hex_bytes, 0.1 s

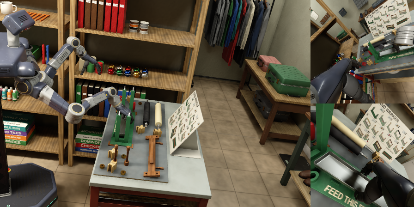R -56 1060 1722, -1 100 1, 100 1 0, 50, tips 15 15 124, 24 80 125, 6 80 125, -10 43 56, -22 42 51. L -316 814 1876, 0 100 0, -91 0 -41, 96, tips 15 12 123, 21 -106 124, 4 -106 125, -13 -107 122, -28 -104 102. Base. Camera 1114, 7 46 89, 99 -14 0

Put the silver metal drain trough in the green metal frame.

80080580E80E8168039FC800800800800800800800800800800800800800800800800800800800800800000800800800800800800800800800800800800800800800800800800
